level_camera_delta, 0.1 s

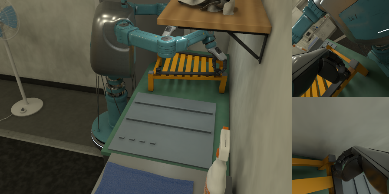R 407 701 1288, 0 100 0, 68 0 -74, 20, tips 14 29 124, 25 63 125, 7 64 125. L 130 701 1622, 1 100 1, 49 -1 87, 20, tips 17 -29 124, 24 -63 125, 6 -65 125. Base. Camera 852, 0 57 82, 100 1 0

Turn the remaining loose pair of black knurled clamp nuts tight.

R501499500500549501487t501501500 L500499499500549501487t500499500i500500500m500500500 B500500500
